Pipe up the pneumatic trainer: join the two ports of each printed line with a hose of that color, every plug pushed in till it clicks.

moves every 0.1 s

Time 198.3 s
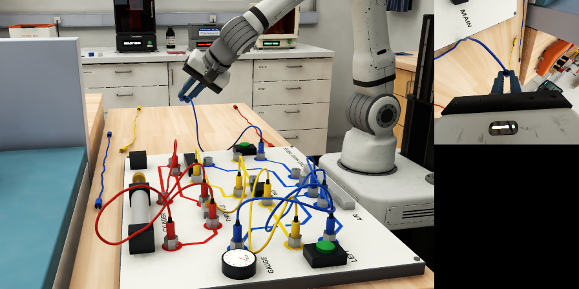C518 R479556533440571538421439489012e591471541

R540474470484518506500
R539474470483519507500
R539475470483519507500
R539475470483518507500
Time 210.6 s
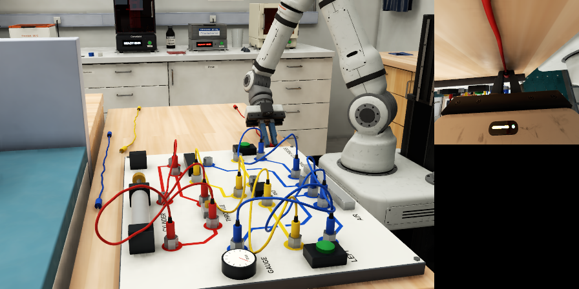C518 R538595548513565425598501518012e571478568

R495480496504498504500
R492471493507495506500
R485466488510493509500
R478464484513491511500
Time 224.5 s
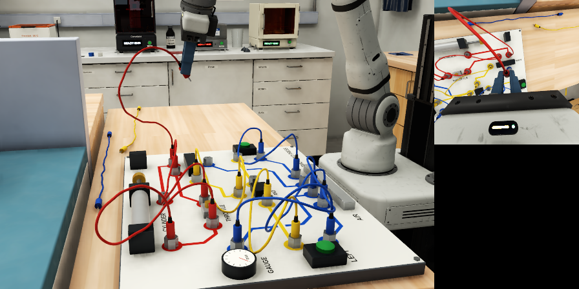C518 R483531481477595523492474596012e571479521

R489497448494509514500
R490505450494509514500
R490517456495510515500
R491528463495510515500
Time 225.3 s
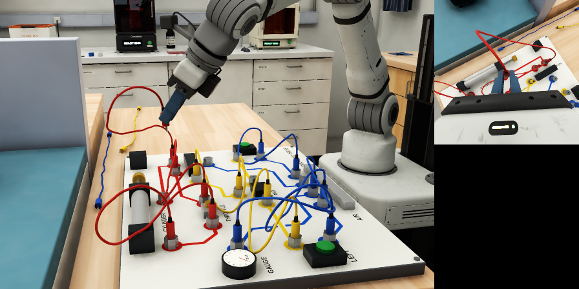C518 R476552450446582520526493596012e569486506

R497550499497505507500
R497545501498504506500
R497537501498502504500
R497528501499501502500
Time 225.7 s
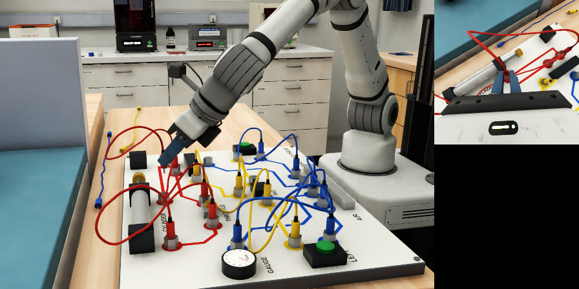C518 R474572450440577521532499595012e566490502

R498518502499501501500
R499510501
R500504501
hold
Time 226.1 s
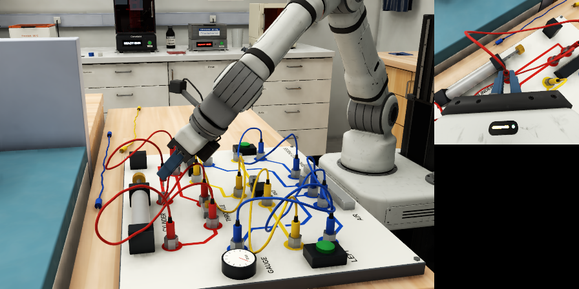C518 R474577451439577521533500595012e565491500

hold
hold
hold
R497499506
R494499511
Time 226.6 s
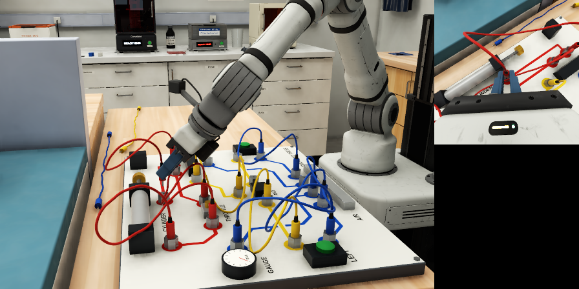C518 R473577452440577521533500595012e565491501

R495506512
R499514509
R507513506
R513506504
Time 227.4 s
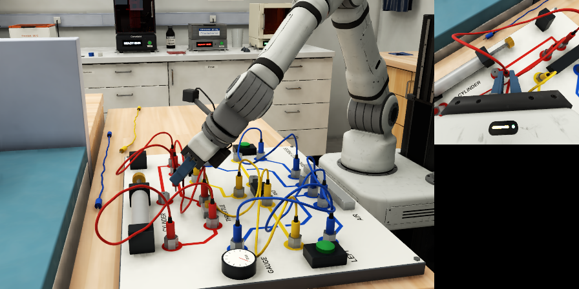C518 R479582457439577521533500595012e567488503

R494505499
R487502499
R484500498
R485497497
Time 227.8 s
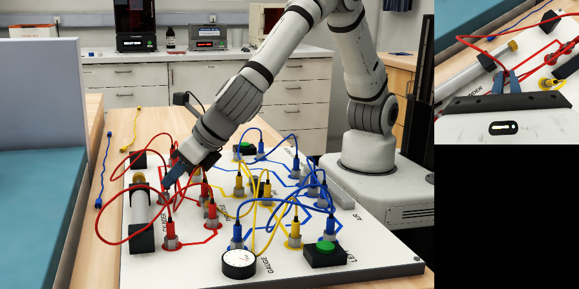C518 R474584456440577521533500594012e564491502

R491489495
R497484494
R502485491
R504490489
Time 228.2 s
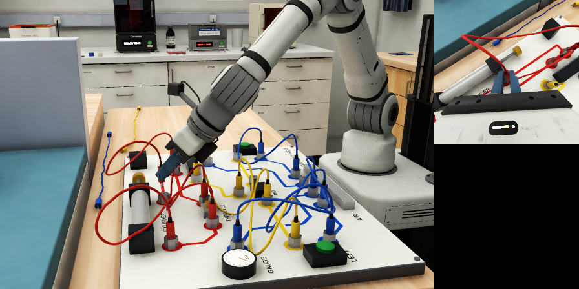C518 R473578453440577521533500595012e564491501

R503495490
R502498494
hold
R501500500
hold
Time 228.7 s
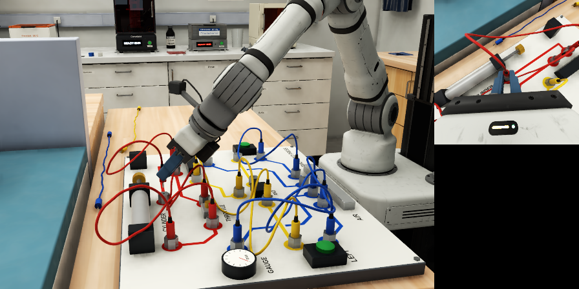C518 R474577451440577521533500595012e565491500

hold
hold
R500502500
R500505500
R500507500
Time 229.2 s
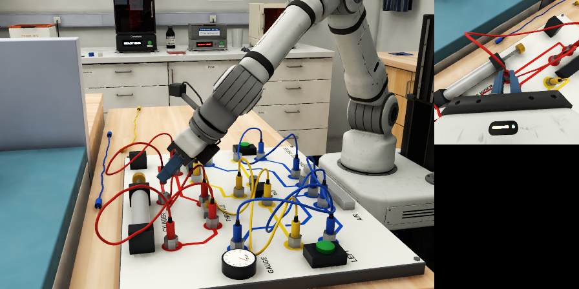C518 R474579451440577521533500595012e564492500

R500507500
R501506500
R501505500
R500504500
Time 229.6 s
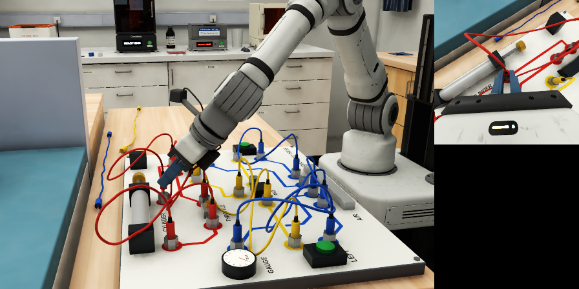C518 R474581450439577521533500595012e564492499

R500504500
hold
hold
R500506501
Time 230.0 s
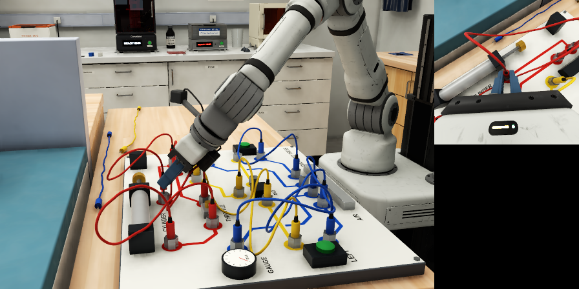C518 R474581450439576521533500595012e564492499

R500510501
R500516501
R500519500
R500519500
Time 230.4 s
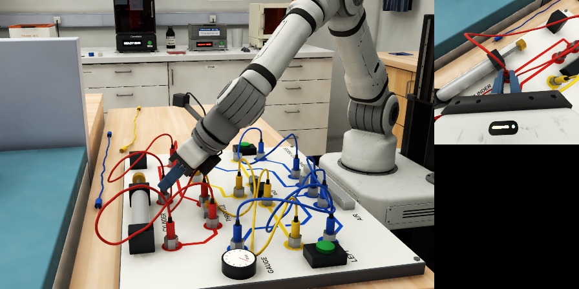C518 R474583450437575521533501595012e563493498

R500520501
hold
R500515501
R500511501
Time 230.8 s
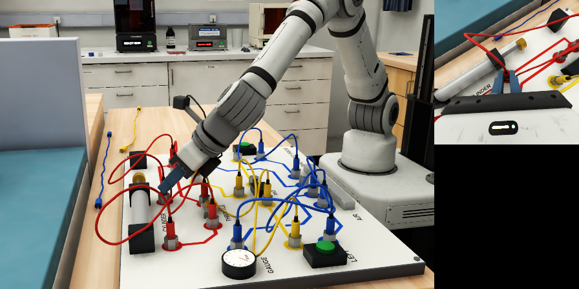C518 R474584450437575521533501595012e563493498

R500507501
R500502500
R500498500
hold
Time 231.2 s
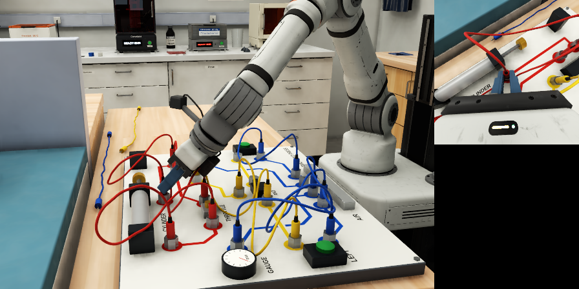C518 R474584450440577521533500595012e563493498

R500497501
hold
hold
R500498500501500501510
R500499500
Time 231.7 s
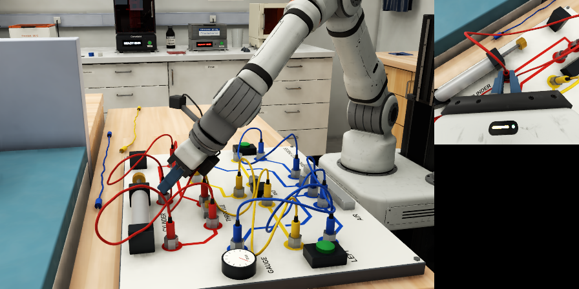C518 R474584450440577521533500595012e563493498

hold
R501500500500500500500
R503498499
R506494498
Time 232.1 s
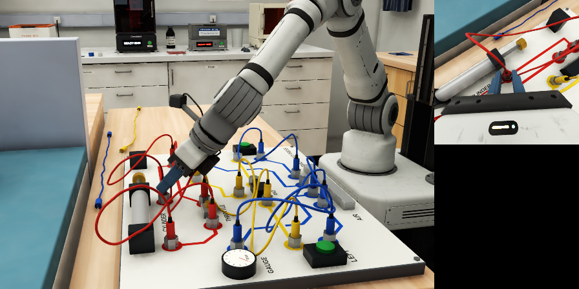C518 R474583450440577521532500595022e563493498

R511486496499500500500
R515476495499501499500
R515465495498502498500
R512458496496503497500
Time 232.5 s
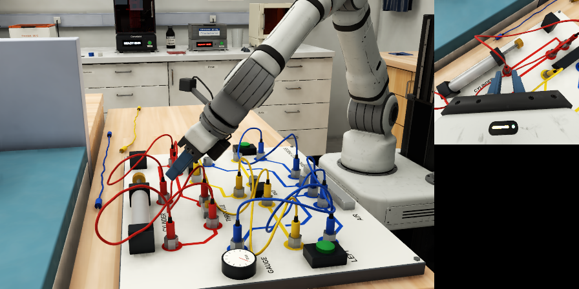C518 R480574448441578520534501594022e568489501

R508453498494504496500
R504449500493505495500
R500449504491506493500
R497451508490507491500
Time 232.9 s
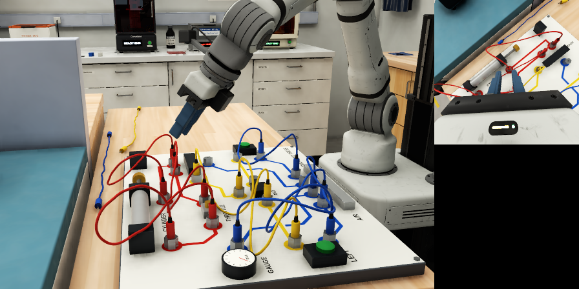C518 R482553448448584515541508591022e572484507

R494456515488508490500
R490463523487509490500
R486473532487510490500
R483482538487509490500
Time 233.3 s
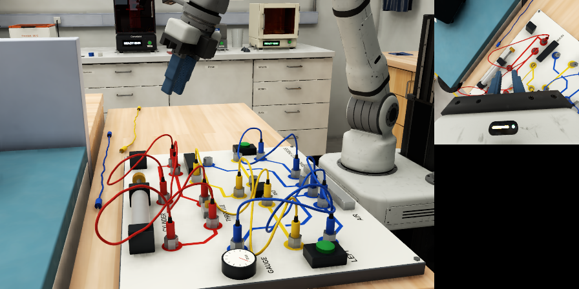C518 R478537458463593505554517582022e570482515

R480491542487509490500
R479497546488509490500
R478504546488508491500
R478508546488508491500
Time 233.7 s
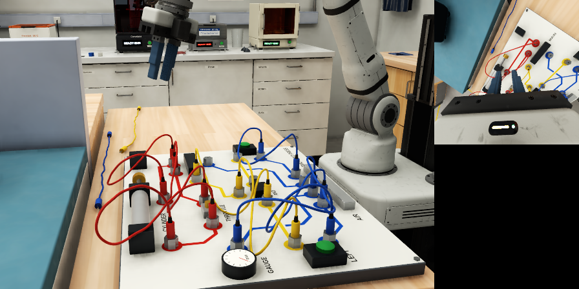C518 R469535477477597490567523571022e565481525

R479512545488509491500
R480515544488509490500
R481519543489508490500
R480522542489508491500
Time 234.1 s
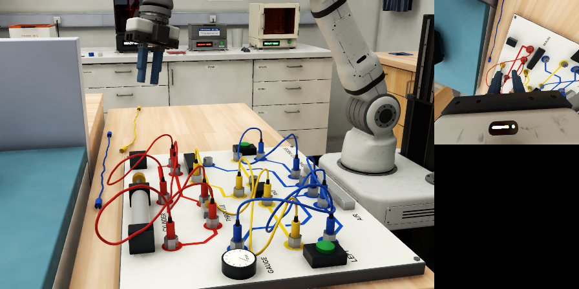C518 R460541496489596475578524557022e557483534

R480524540488508491500
R481524540488508491500
R481525540488508491500
R481526540488509491500
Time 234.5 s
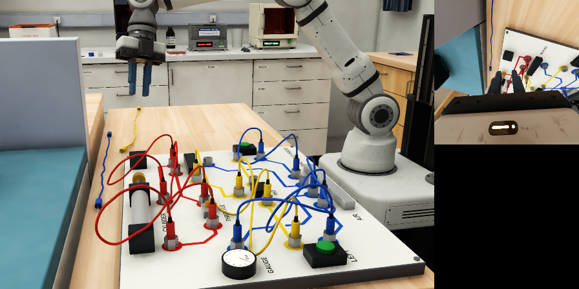C518 R452551513497591459587522543022e545490543

R481526540489509491500
R481526539489508491500
R481526539488508491500
R481526540488508491500
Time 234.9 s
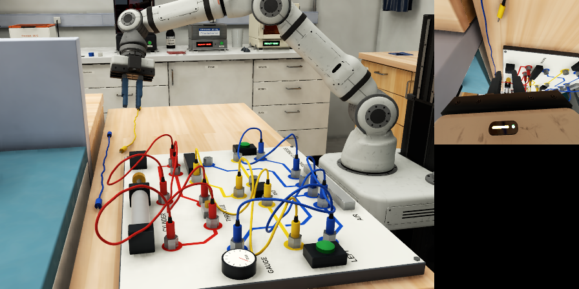C518 R444563530503582444595516528022e533502554

R481526539488508491500
R481526537488508491500
R482526534489507492500
R485526528491506493500
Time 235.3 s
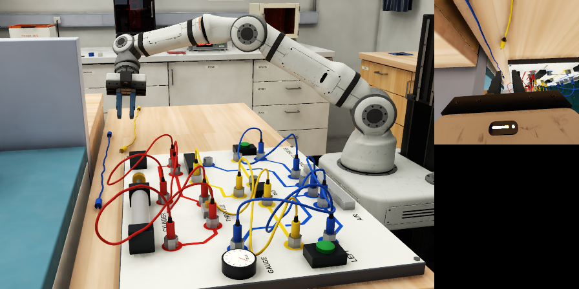C518 R435574546506571430599507516022e521521567

R489524519493505494500
R492521511495504496500
R495514504
R498508500499501500500
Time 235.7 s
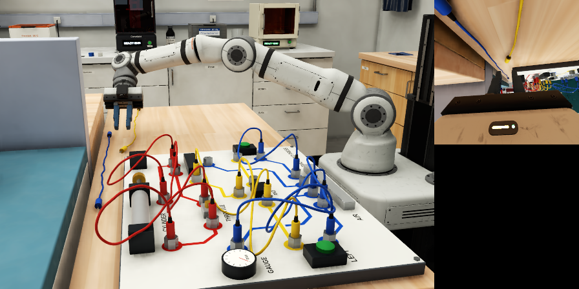C518 R431583552507565424600501510022e516533572

R500503499
hold
hold
R500500500
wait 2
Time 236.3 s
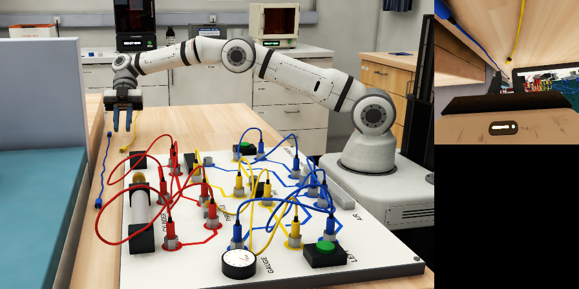C518 R431584552506564424600501509022e516534572

hold
R501502496500503500500
R502505491500507500500
R504507485500511500500
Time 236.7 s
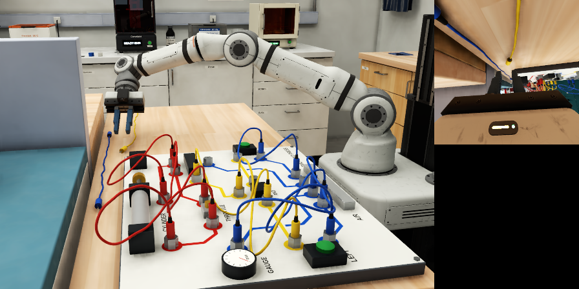C518 R432585549501564423600501502022e518529571

R504510483500514500500
R505512485500514500500
R504514488500511500500
R502514492500506500500
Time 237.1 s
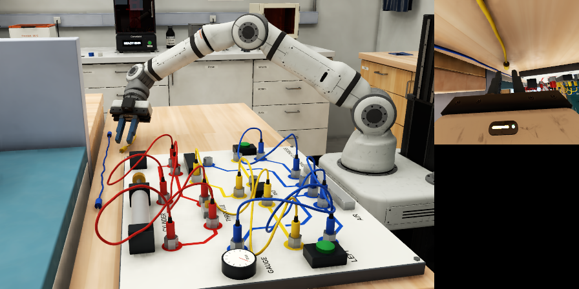C518 R433591543487564424599501485022e523517568

R500513496501503500500
R500511499
R501508500
R500505501
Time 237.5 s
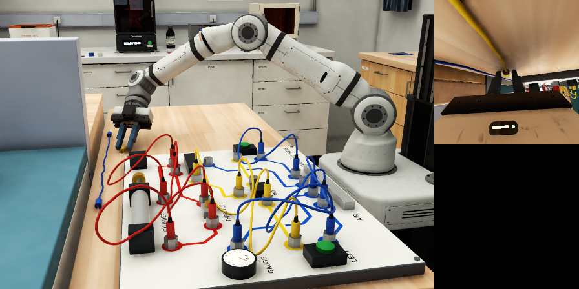C518 R433595542486564425599501483022e523518567

hold
hold
R500501501500500500478
hold
hold
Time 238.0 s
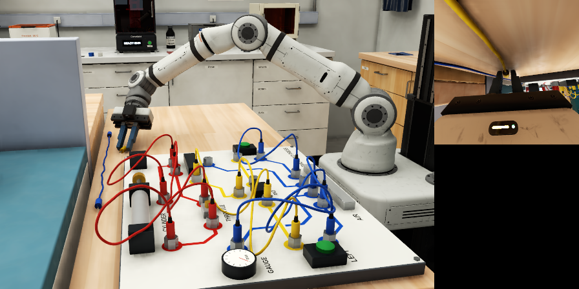C518 R434595543486564424599501483014e523518567

hold
R499501500
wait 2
R500497500
R502491499502500500500
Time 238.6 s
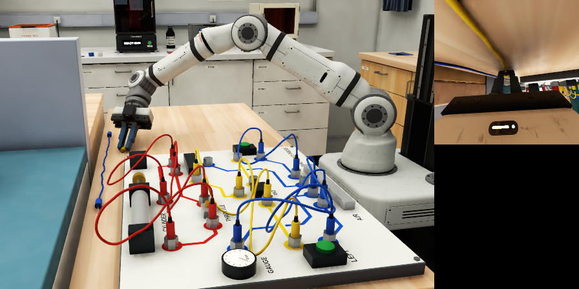C518 R434595543486564425599501483012e523518567

R508482496504498501500
R515475493507497502500
R523470490511495503500
R531469487514493504500
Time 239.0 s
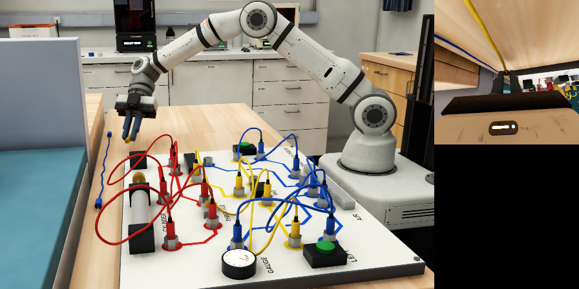C518 R440586540487571431599506487012e530506563

R537470484517492504500
R540473483518492504500
R541474482519492505500
R541475482519492505500
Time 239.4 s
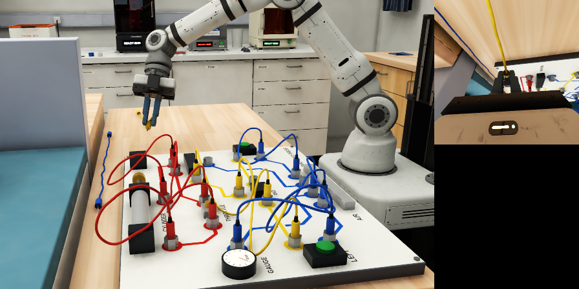C518 R456574533488586450599514501012e548488553

R542475482519491504500
R542475482518491504500
R541475482518492505500
R541474482519492505500
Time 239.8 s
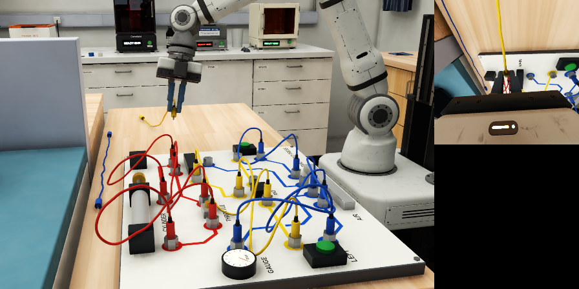C518 R474563525486596474596519518012e570476545

R541474482519492504500
R541474482518492504500
R541475482519491505500
R541477482520491505500
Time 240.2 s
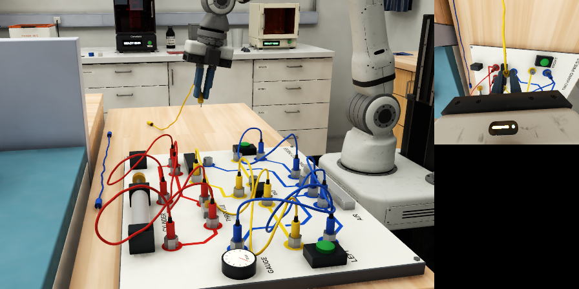C518 R492552517480598500592519535012e590471542

R539483483521491505500
R537491485522490505500
R532504487522490506500
R526517490522491506500
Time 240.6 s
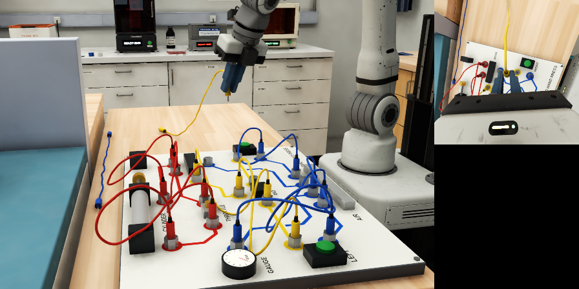C518 R508548511470591527584512553012e600469543

R518530493520492505500
R511539496516493504500
R505543500512494503500
R502543502508496502500
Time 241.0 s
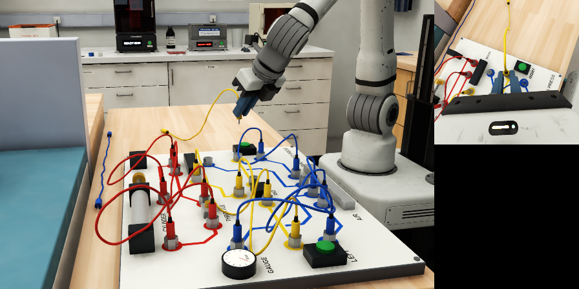C518 R513561509461581544578504563012e595470537

R500537503505497501500
R499528503503498500500
R498517502
R499510502
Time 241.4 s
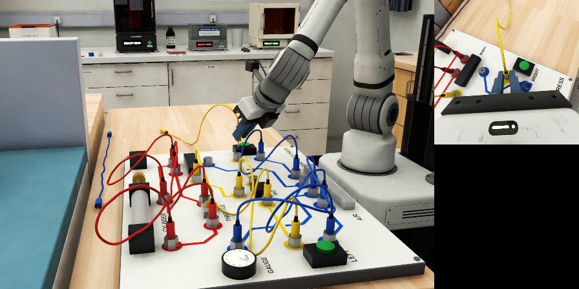C518 R513576510458577548575500566012e589472530

R500504501500500500500
hold
hold
hold
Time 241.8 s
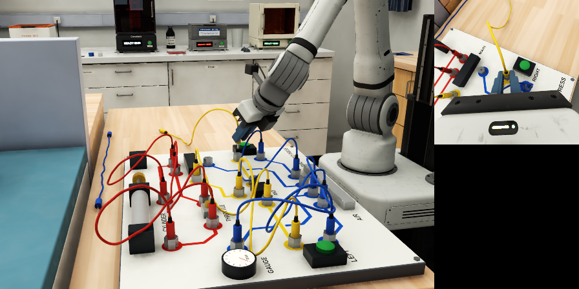C518 R513577510458577548575500566012e589472530

hold
hold
hold
R499503501
R499507501
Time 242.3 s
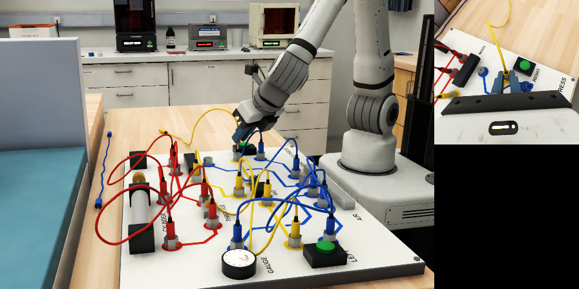C518 R512578510458577548575500566012e588472530

R500508500
R500507500
R500506500
R500506500
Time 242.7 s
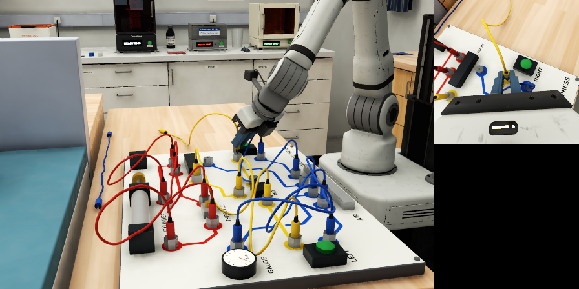C518 R512581510458577548575500566012e587473528

R500505500
R500504500
hold
hold
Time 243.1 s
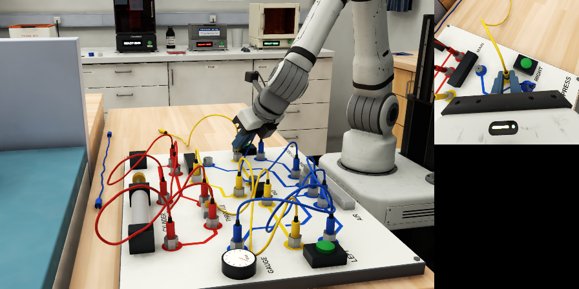C518 R513582510457576549575500566012e586473527

R500506500
R500510500
R500513501
R499514501
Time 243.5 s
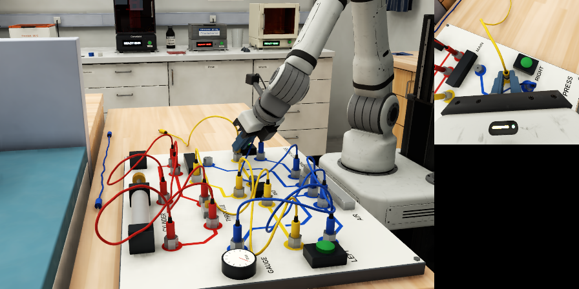C518 R513583510457576549575501566012e585474526

R499515501
R499516501
hold
R499512501
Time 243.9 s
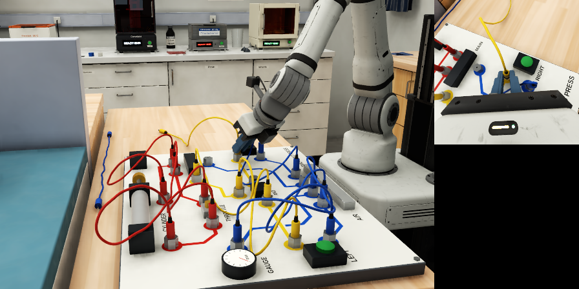C518 R513584510456575550575500566012e584474525

R499508501
R499505501
R499502500
R499499500
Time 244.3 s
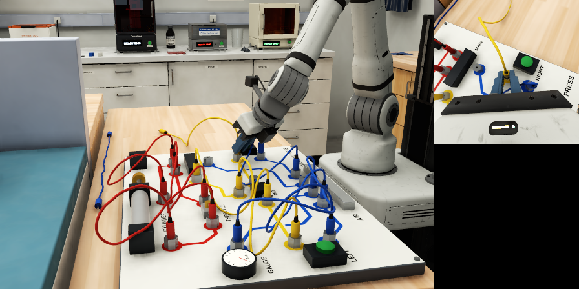C518 R513584510458576549575500566012e585474526

R499498500
hold
hold
hold
